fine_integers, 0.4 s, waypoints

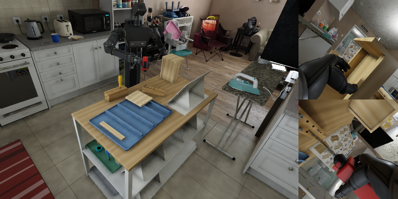R 753 -81 1043, 100 2 -1, -2 100 -8, 31, tips 13 -3 105, 21 44 100, 4 38 100, -12 40 99, -24 48 90. L 442 275 911, 71 -70 -8, -70 -70 -11, 44, tips 13 -11 105, 17 -67 105, 4 -67 105, -10 -68 102, -23 -70 91. Base. Camera 2029 -510 1646, -77 29 -57, 30 95 7
75320,-8107,104324,-750,15759,-450,3141,1326,-275,10549,2129,4438,9986,383,3814,9992,-1209,3979,9883,-2368,4781,8951,44177,27486,91078,18357,-8729,17671,4375,1260,-1110,10451,1728,-6741,10536,375,-6749,10533,-1030,-6807,10220,-2265,-7022,9125,0,0,0

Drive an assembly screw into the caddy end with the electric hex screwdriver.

75860,-6301,101503,-722,16125,-896,1659,967,2284,10781,1633,3156,9276,461,3145,9477,-854,3157,9324,-2025,4152,8651,42320,27183,91047,17645,-7227,17668,4382,1259,-1100,10449,1728,-6736,10538,373,-6743,10537,-1032,-6799,10222,-2264,-7027,9123,-3,-2,0
